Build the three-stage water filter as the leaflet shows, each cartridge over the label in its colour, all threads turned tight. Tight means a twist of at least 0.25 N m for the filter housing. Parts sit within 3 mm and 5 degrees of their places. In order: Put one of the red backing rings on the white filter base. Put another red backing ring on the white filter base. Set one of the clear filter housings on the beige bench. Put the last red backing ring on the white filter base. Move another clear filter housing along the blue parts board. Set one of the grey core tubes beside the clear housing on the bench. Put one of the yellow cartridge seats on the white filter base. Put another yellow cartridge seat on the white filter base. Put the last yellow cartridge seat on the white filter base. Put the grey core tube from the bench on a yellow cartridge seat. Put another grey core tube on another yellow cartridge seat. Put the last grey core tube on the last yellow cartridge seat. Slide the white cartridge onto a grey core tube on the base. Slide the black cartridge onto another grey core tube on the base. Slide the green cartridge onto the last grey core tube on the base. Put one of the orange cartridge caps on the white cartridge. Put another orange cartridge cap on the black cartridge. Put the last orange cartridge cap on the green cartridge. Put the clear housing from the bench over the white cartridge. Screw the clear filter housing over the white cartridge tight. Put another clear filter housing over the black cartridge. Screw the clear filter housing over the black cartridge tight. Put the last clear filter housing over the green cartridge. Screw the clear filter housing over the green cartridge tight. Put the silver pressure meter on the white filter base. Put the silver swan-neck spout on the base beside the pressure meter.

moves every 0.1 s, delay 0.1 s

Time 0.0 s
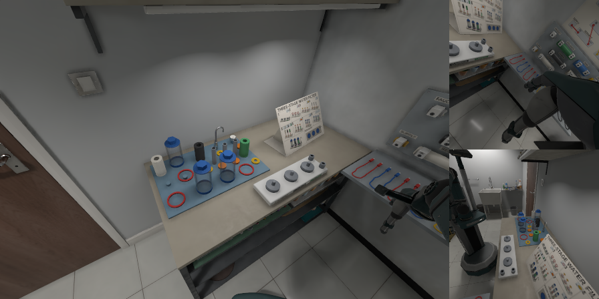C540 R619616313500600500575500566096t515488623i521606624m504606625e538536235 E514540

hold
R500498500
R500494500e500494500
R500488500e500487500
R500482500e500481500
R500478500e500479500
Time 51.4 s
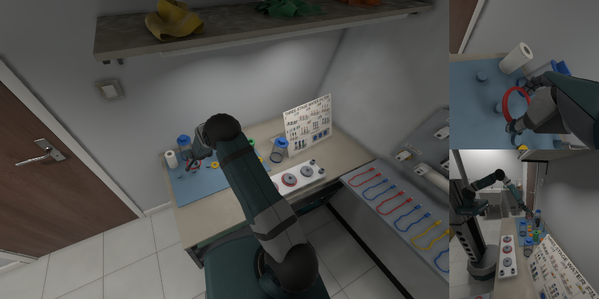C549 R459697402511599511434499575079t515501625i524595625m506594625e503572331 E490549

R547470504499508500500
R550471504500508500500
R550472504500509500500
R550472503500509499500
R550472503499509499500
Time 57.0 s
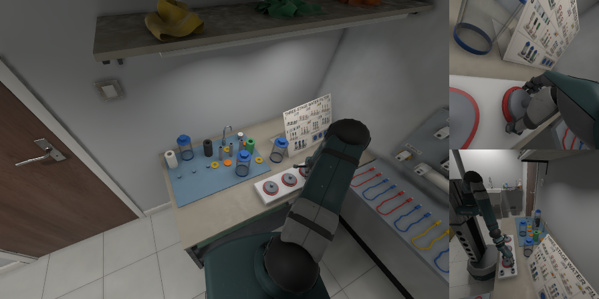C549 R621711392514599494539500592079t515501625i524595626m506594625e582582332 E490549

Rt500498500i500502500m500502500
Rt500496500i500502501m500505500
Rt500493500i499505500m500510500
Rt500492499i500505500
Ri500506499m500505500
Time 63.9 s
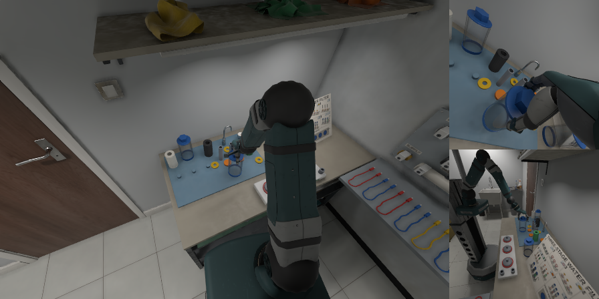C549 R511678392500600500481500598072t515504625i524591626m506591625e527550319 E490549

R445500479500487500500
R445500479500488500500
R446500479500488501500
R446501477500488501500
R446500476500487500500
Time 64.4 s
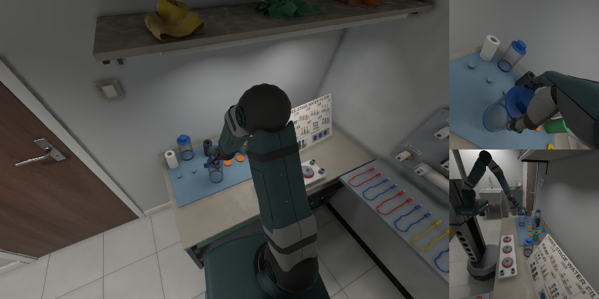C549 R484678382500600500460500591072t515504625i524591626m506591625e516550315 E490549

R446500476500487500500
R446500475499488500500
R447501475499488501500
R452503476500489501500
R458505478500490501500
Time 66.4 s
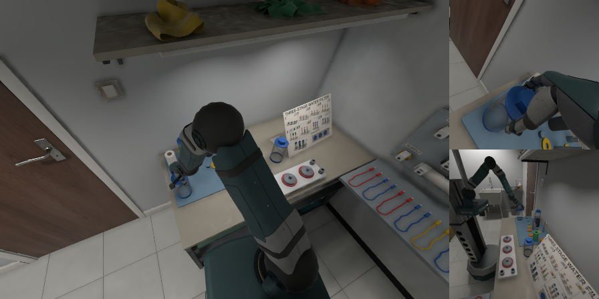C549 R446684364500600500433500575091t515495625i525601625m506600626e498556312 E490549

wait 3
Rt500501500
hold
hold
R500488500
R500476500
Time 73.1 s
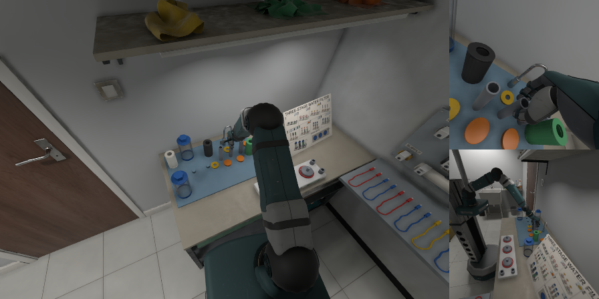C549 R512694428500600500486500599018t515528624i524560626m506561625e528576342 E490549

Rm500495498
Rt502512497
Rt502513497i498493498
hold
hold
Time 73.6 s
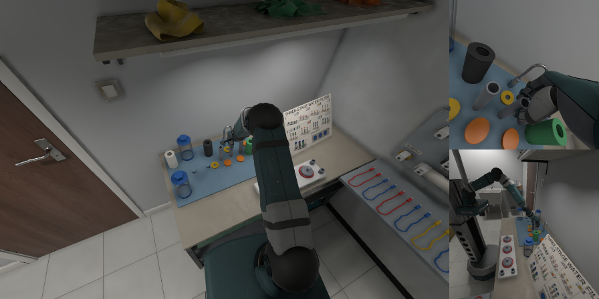C549 R512694428500600500486500599017t515529624i524560626m506561625e528576342 E490549

R500482500t502513497i499492498
R501464500i499491497m500494498
R503451500t502515496
R506448501499501500500
R509447502i498491497
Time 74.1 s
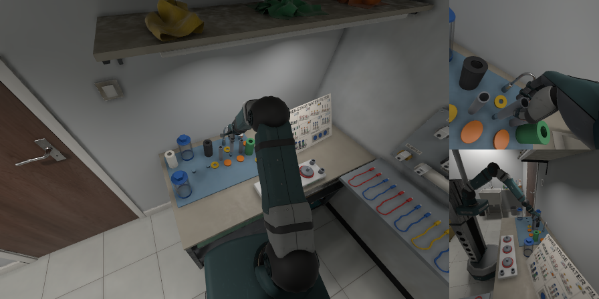C549 R513676428500600500487500599017t515529624i525560626m506561625e529565335 E490549

R513449503500502500500t502516495m499493497
R523458506500504500500
R535469509500506500500
R545485511500508500500
R552498512500509500500
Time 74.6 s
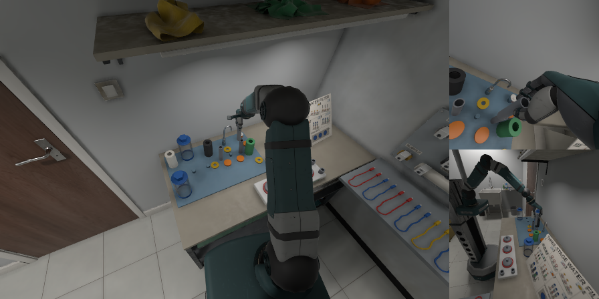C549 R527657432500600500496500600016t515529624i525560626m506561625e535557329 E490549

R554505512500509500500
R554507512500509500500
R553510512500509500500
R550516511500508500500
R541530509500506500500
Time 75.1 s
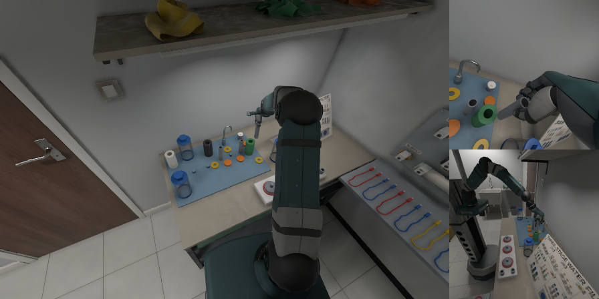C549 R554662438500600500512500599016t515529624i525560626m506561625e546564334 E490549

R530542507500504499500
R523549505501503499500
R520550504501503500500
R517547503500503500500
R514542503500502500500i497490496m500494497
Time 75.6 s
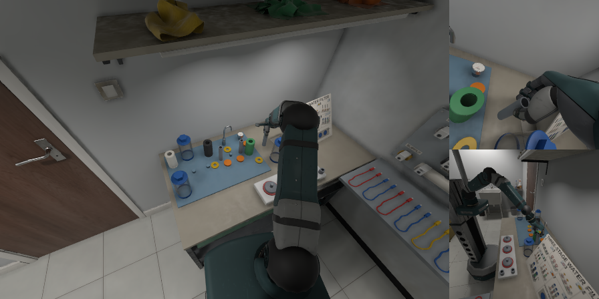C549 R566686441500600499518501598016t515529624i525560626m506561625e552580343 E490549

R509531502
R504520500
R502511499
R501507500
hold
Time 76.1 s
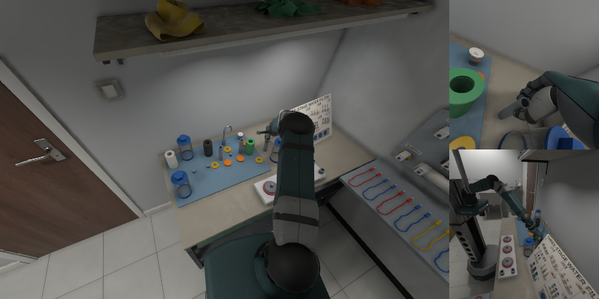C549 R569697441500600500519500598017t515529624i523560625m506560625e554588346 E490549

hold
hold
Rt501512497i499492498m500496499
Rt500504499i500497499m500499499
Rt500499500i500501500m500501500
Rt500497500i499503500m500503500
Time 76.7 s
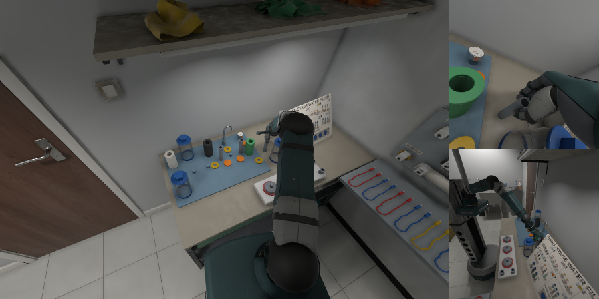C549 R569697441500600500519500598019t515528624i524561626m506561625e554588346 E490549

Rt500495500i500505500m500505500
Rt500489500i500514499m500513500
Rt500492500
Rt500496500i500508500m500507500
Rt500501500
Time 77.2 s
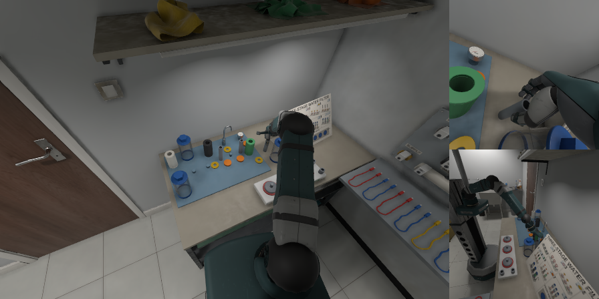C549 R569697441500600500519500598041t515518624i524574625m506574625e554588346 E490549

Rm501500500
hold
hold
hold
hold
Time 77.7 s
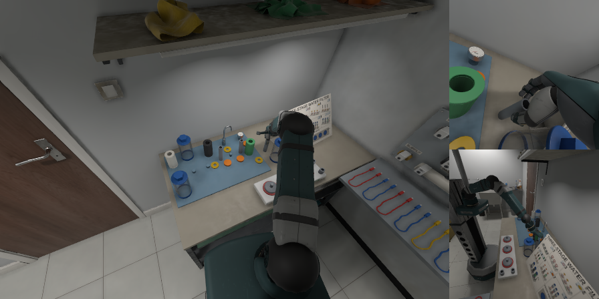C549 R569697441500600500519500598039t515520624i524574626m507574625e554588346 E490549

hold
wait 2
R500489500
R500479500
R500479499
R500486500
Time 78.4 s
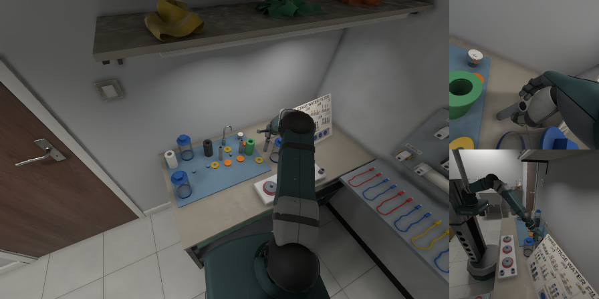C549 R569692441500600500519500598039t515520624i524574626m507574625e553583344 E490549

R500493500
hold
hold
hold
Rt500499500i500501500m500499500
Rt500492501i498509501m499491496
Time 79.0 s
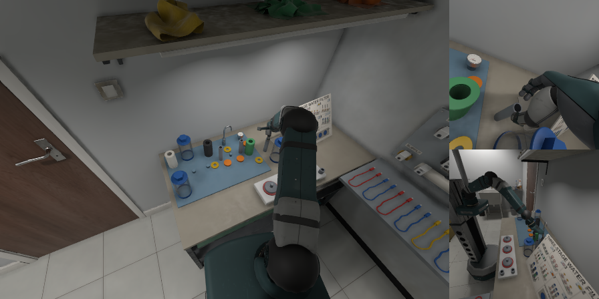C549 R569689441500600500519500598039t515520624i524574626m507574625e553582344 E490549

Rt500481501i496520501m498478480
Rt500473499i495527499m499472461
Rt500476498i494520498m501480455
Rt501484498i495513497m501491470
Rm501498489
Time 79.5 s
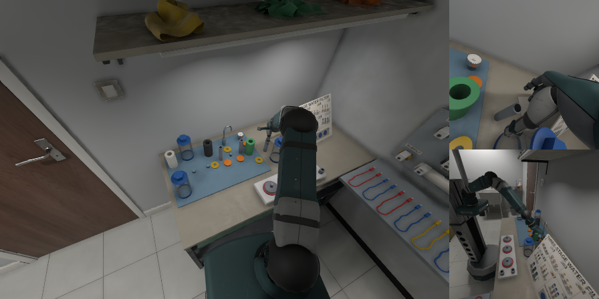C549 R569689441500600500519500598068t515490624i517603625m506544578e553582344 E490549

Rm500500496
Rt500499500
R496497493t500511501i500489501
R489493480500499500500t500516501i500489502
R482490468500498500500t500512501i500487501
R478490459500497500500t500509500i500488491
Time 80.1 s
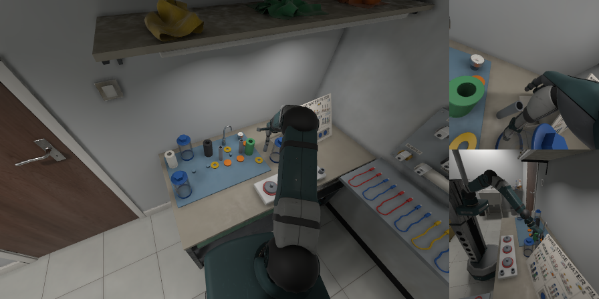C549 R566687435500600500518500598057t515498624i516596625m506544574e551575340 E490549

R479502461t500503499i500488489
R483521469500498500500i500495492
R488539480t500504495i499498494
R493548489499499500500t500504493
R496548494t500504492
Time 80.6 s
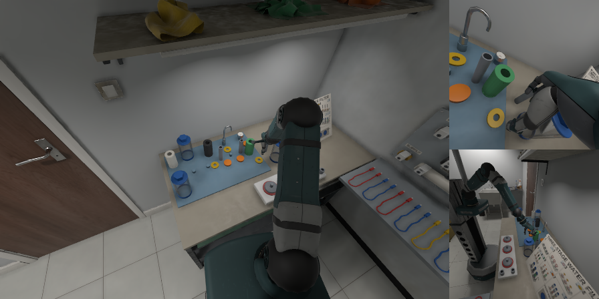C549 R557697420500600501515499599042t516506623i515583615m506544574e549574340 E490549

R497544496t499503492i500500499
R498535498t500503497i501498499
R499523498t500505501i501495499m500500498
R500512499t500502497i500501500m500499500
Ri500502500
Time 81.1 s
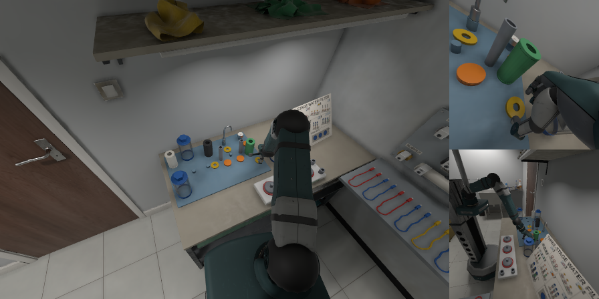C549 R556715418500600500514500599035t515512616i516579612m506544574e549586346 E490549

Rm500500501
Ri500501500
hold
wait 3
R500504501
R500508501
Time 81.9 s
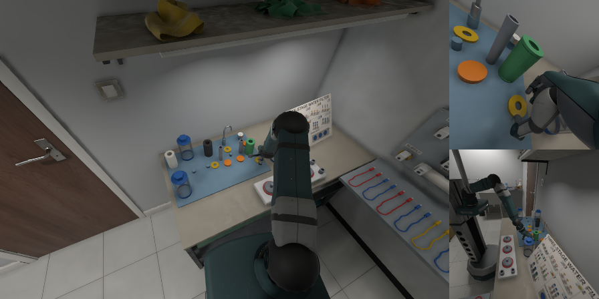C549 R556716418500600500514500599036t515512612i515582613m506544574e550587346 E490549

R500511500
R500511500
R500509500
R500506500
hold
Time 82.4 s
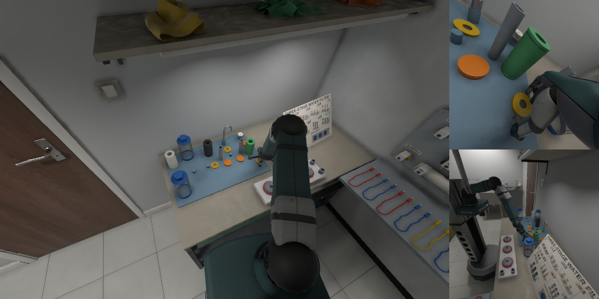C549 R556720419500600500514500599036t515512611i515582612m506544574e550590348 E490549

R500505500
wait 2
Rt502511495i502488495
Rt502512495
Ri501489496
Rt499498502i499504501
Ri499502501m500500498
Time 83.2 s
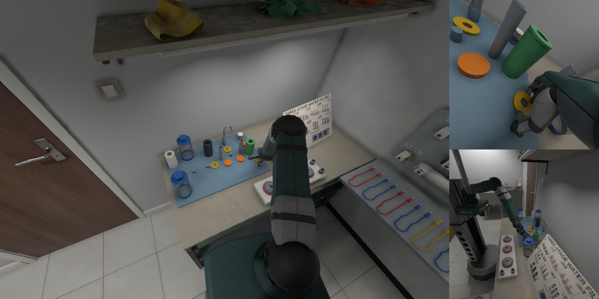C549 R556721418500600500514500599026t517518607i516575608m506544574e550591348 E490549

Rt499501502i500499500m500500497
Rt499502501i500496499m500500497
Rm500500497
Rt499503500m500500497
Rt500505497i501494497m500500497
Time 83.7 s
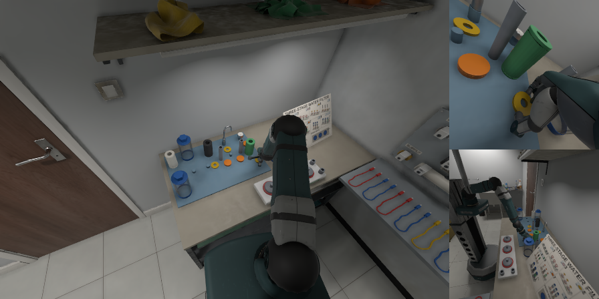C549 R556721419500600500514500599027t516518609i516576609m506544570e550591348 E490549

Rm500500497
R501494496m500500497
R502479490t500507498i501494498m500500497
R504471480500501500500m500500497
R506472467500503500500m500500497
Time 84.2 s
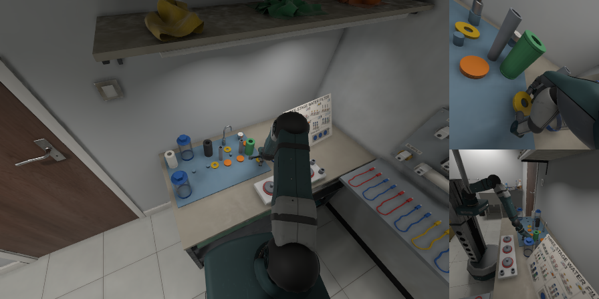C549 R557714414500600500515500599026t516518607i516575608m506544566e550583345 E490549

R508477458500503500500
R508479455500503500500
R508480454499504500500m500501499
R508481454499504500500
R509484453499504500500
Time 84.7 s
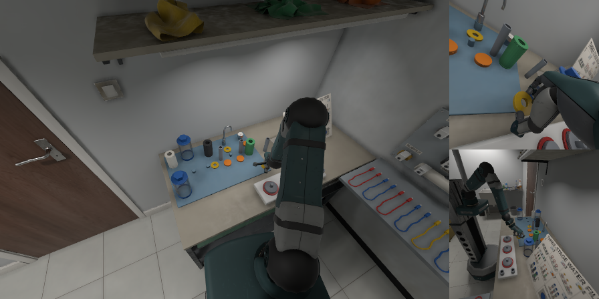C549 R561703391500600501521500598026t516518607i516575608m506545563e553566335 E490549

R508488452499504500500
R508493454500504500500
R507499459500504500500
R506504468499504500500
R504508480
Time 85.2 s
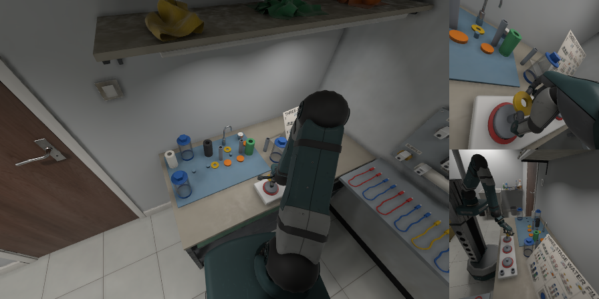C549 R564700369500600501528499596027t516518607i516575608m506545563e556560328 E490549

R502507490
hold
hold
hold
R500500500
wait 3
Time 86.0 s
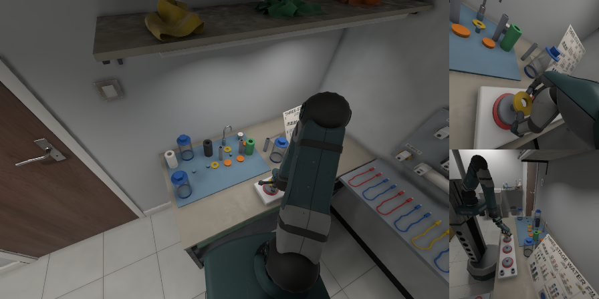C549 R564701366500600500529500596027t516518607i516575608m506545563e557561329 E490549

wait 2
R500504500
R500508500
R500510500
R500510500
R500514500
R500517500
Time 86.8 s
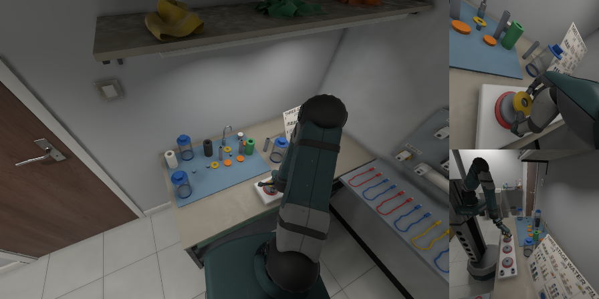C549 R564706366500600500529500596027t516518607i516575608m506545563e558566333 E490549

R500514500
R500508500
R500503500
hold
hold
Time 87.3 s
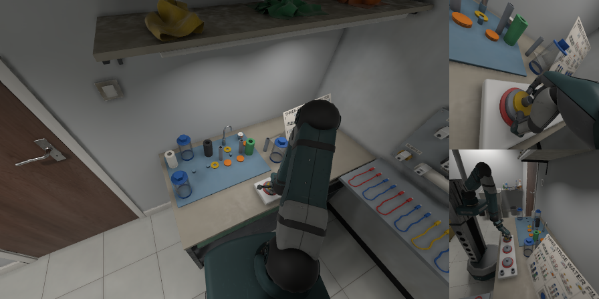C549 R564711366500600500529500596027t516518607i516575608m506545563e559570336 E490549

Rt501503499i501497499
Rt499500500i500499500
Rt499498500i500502500
Rt499495503i499504502
Rt499493506i499506505m500500502
Rt500494506i499507506m500499506
Rt499494505i499506505
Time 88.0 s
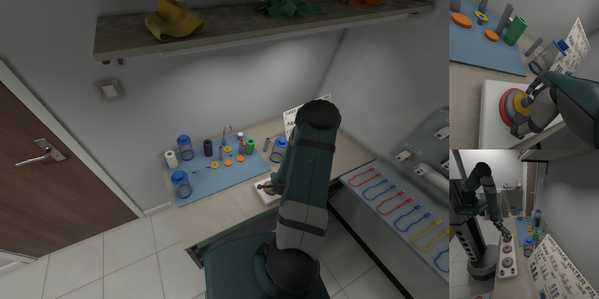C549 R565710367500600500529500596032t514515611i516580611m506545565e559569335 E490549

Rt499493503i499506503m500500506
Ri499500500m500500506
Rt499492503i500498499
Rm500500503
Rt501492502m500500503
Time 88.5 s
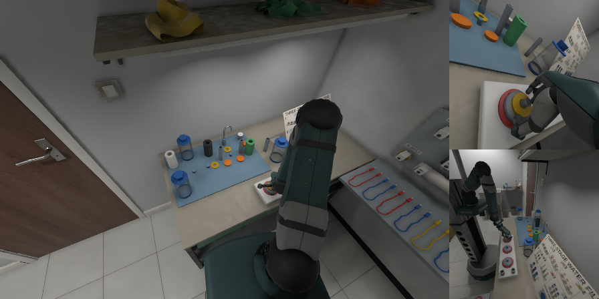C549 R565710367500600499529500596035t514513612i515582613m506544572e559569335 E490549

Rm500500503
R499496498t502491502m500500503
R498479498m500500503
R495465506502500501500t501500500
R489460516503500502500t500505498m500500499
R482469528503500504500t500506498
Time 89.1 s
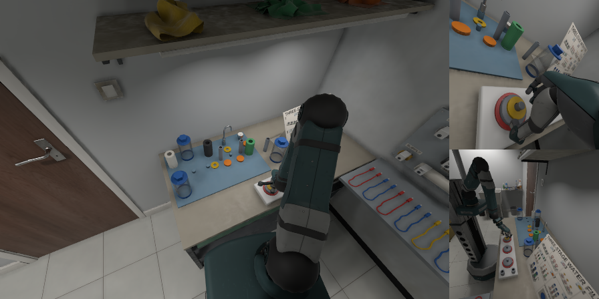C549 R563700368499600501529500596042t515506614i515582613m506544576e555558327 E490549

R475482539504501506500
R470490544504502508500
R468493544504502508500
R467493543504502508500
R467494543504502508500
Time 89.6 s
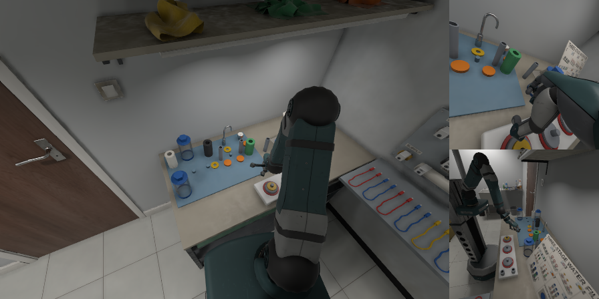C549 R549692389487599507531497595037t515511612i515582613m506544574e546558329 E490549

R467494543504502508500
R466494543504502508500
R466494542504503509500
R466494541504503509500
R466494541503503509500
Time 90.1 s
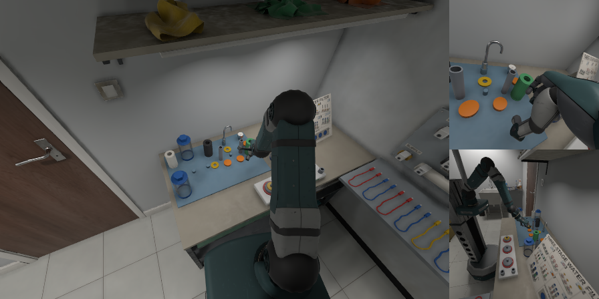C549 R532688412473595515536496593037t515511612i515582613m506544574e538564334 E490549

R465494541503503509500
R465494541503503509500
R464495540503503509500
R466503537502504509500
R471516532502503508500
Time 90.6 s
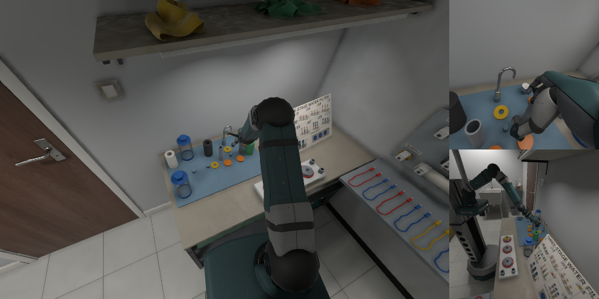C549 R513685434459589520542498591037t515511612i515582613m506544574e530574341 E490549

R479531523502502506500
R490545511
R498551502
R501549499
R501540499
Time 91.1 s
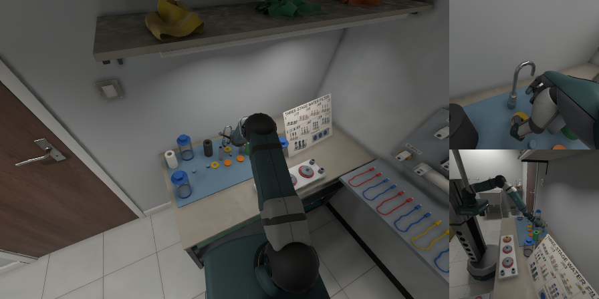C549 R505705442454586523544500590037t515511612i515582613m506544574e527595349 E490549

R501527499
R502515499
hold
hold
hold
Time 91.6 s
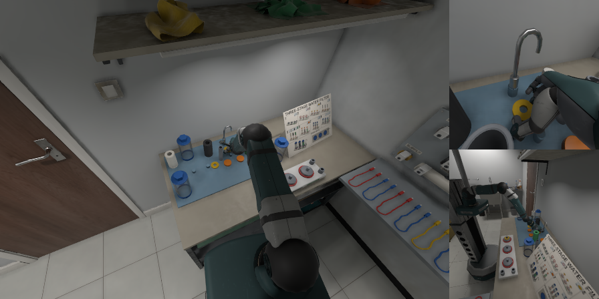C549 R505715442454586523544500590037t515511612i515582613m506544574e527601350 E490549

hold
R500500500
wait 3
R500503500t500501499
R500508499
R500511499
R500512500
R501509500
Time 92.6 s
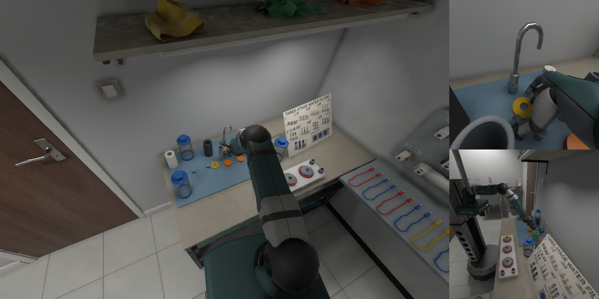C549 R505718441454586523544500590036t515512611i515582613m506544574e527605351 E490549

R501506500
hold
Rt499500501
Ri499500500
Rt498500501
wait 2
